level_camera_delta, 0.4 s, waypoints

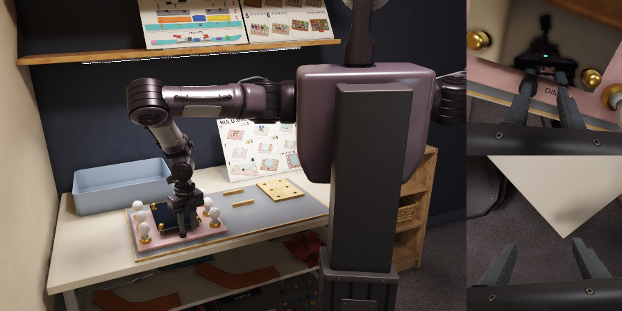R 567 537 1264, 0 100 0, 28 0 96, 69. L -177 626 1057, -1 100 0, 83 1 56, 32. Base. Camera 1459, -1 34 94, 100 4 0

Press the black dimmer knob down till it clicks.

R500500501500500500500 L502516499500500499499 B500500500
